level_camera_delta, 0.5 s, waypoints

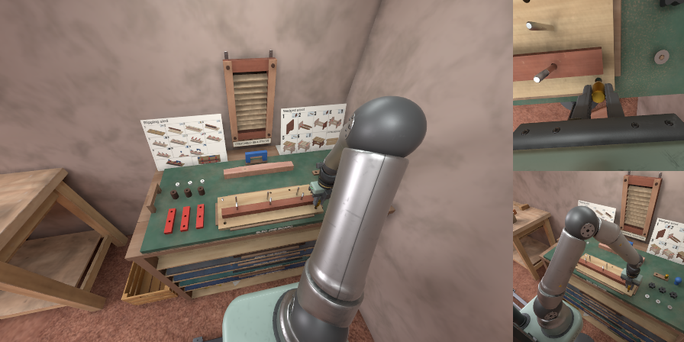R 277 630 460, 0 100 -1, 98 0 18, 19. Base. Camera 718, 0 69 72, 100 0 0

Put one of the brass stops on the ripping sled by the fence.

R500508501501500499481
